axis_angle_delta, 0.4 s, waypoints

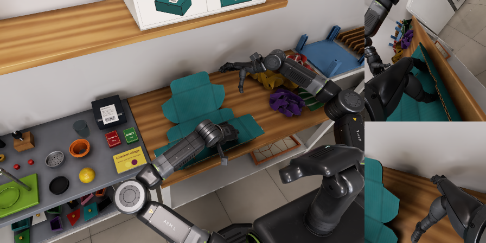R 715 -144 79, -8 57 -82, 100 5 -6, 96, tips 15 -36 106, 21 129 107, 4 129 109, -13 130 105, -30 121 88. L 477 15 18, 28 -3 -96, 0 100 -3, 81, tips 14 2 124, 24 -94 125, 6 -94 125, -10 -40 65, -21 -39 58. Base. Camera 96 376 833, 54 -25 -81, -40 -92 1

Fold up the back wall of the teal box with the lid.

right position: 2.8 4.5 -4.0; rotation: 0.74 0.67 0.01 3.6; index: 0.0 0.0 0.0; middle: 0.0 0.1 0.0; ring: 0.0 0.1 -0.1; little: -0.1 0.4 -0.4
left position: 0.2 0.1 -1.2; rotation: 0.13 0.92 -0.37 0.4; gripper: 7.8; thumb: 0.1 -0.3 0.0; index: 0.0 0.1 0.1; middle: 0.0 0.0 0.0; ring: 0.0 0.0 0.0; little: 0.0 0.0 0.0
base: 0.0 0.0 0.0
